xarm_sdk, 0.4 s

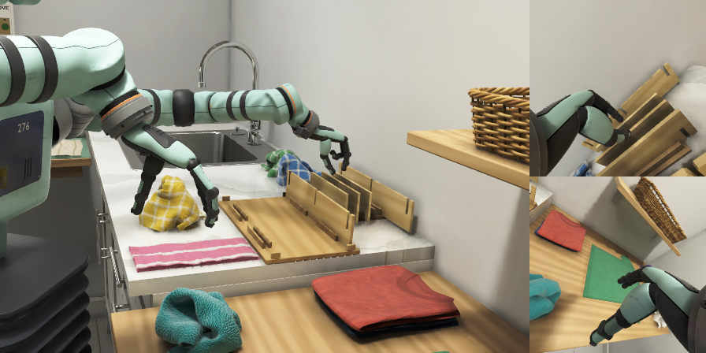R 463 -166 203, 0 0 -100, 100 0 0, 81, tips 13 -10 103, 18 89 104, 3 90 105. L 608 466 115, 21 11 -97, -80 -56 -24, 7, tips 12 -26 104, 13 -54 105, 5 -37 62. Base. Camera 721 -806 443, -21 94 -27, 97 23 3
right.set_servo_cartesian([463.0, -166.4, 202.9, -179.8, 0.0, 90.0])
right.set_gripper_position(850)
right.move_thumb(12.6, -10.3, 103.3)
right.move_index(17.8, 89.0, 104.3)
right.move_middle(3.4, 89.6, 105.3)
left.set_servo_cartesian([608.0, 466.0, 115.2, -166.2, -1.6, -55.4])
left.set_gripper_position(76)
left.move_thumb(12.4, -25.6, 104.4)
left.move_index(12.9, -53.8, 105.1)
left.move_middle(5.5, -37.0, 62.1)
base.move(0.0, 0.0, 0.0)

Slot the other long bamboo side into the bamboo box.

right.set_servo_cartesian([462.9, -166.8, 203.0, -179.9, 0.0, 90.0])
left.set_servo_cartesian([644.8, 519.4, 115.3, -156.8, -0.1, -57.0])
left.set_gripper_position(80)
left.move_thumb(12.6, -26.2, 104.4)
left.move_index(12.8, -53.8, 105.1)
left.move_middle(5.5, -37.0, 62.4)
base.move(0.1, 0.0, 0.0)
